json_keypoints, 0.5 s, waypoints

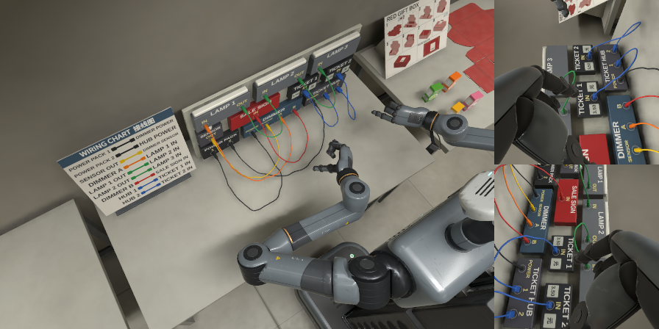R 473 -295 242, 77 -26 -59, 46 86 23, 70, tips 17 -13 122, 29 103 125, 6 44 75, -13 40 67. L 461 6 238, 79 20 -59, -39 90 -21, 71, tips 17 13 122, 29 -105 124, 6 -44 75, -13 -40 67. Base. Camera 156 520 1279, 36 -23 -90, -54 -84 0
{"right": {"points": [380.2, -264.7, 312.4, 451.8, -333.9, 231.6, 493.3, -256.9, 252.6], "thumb": [16.6, -13.2, 121.7], "index": [28.7, 102.6, 124.6], "middle": [5.6, 43.9, 74.8], "ring": [-13.1, 40.2, 66.5]}, "left": {"points": [366.5, -18.3, 307.8, 443.0, 46.7, 228.0, 478.3, -34.8, 247.2], "thumb": [17.1, 12.7, 121.9], "index": [29.0, -105.4, 123.7], "middle": [5.6, -43.8, 74.8], "ring": [-13.1, -40.0, 66.6]}, "base": [0.0, 0.0, 0.000]}

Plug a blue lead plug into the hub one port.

{"right": {"points": [383.1, -265.1, 310.9, 454.3, -334.5, 230.0, 496.1, -257.6, 250.8], "thumb": [16.8, -12.4, 121.7], "index": [28.8, 105.4, 123.5], "middle": [5.6, 43.7, 74.3], "ring": [-13.4, 40.2, 66.0]}, "left": {"points": [369.1, -19.2, 306.9, 445.4, 46.0, 226.9, 480.8, -35.4, 246.0], "thumb": [17.3, 12.4, 122.1], "index": [28.8, -105.4, 123.4], "middle": [5.6, -43.9, 74.9], "ring": [-13.2, -40.0, 66.7]}}
